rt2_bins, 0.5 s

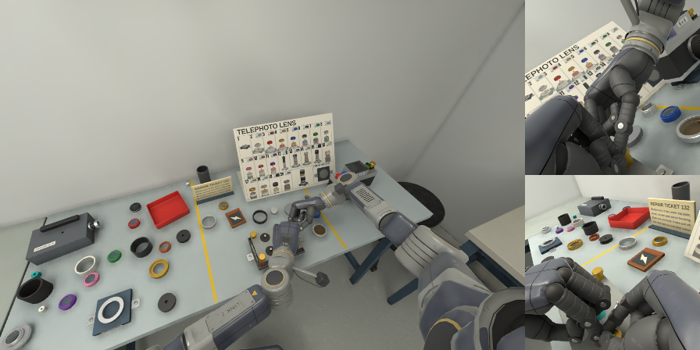R 460 -155 78, -67 45 -58, 55 83 1, 0, tips 16 40 121, 17 52 123, 7 45 64, -10 43 57, -22 42 52. L 452 -149 71, 50 -24 -83, -80 22 -55, 0, tips 21 -44 80, 19 -38 119, 7 -44 75, -10 -40 66, -22 -39 60. Base. Camera 106 -8 703, 70 -8 -70, -11 -99 0

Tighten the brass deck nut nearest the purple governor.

0 129 128 128 128 128 128 192 126 103 134 125 152 134 127 127 134 128 125 133 128 127 133 129 128 128 128 128 128 254 128 128 128 129 131 128 128 128 128 128 128 128 128 128 128 128 128 128
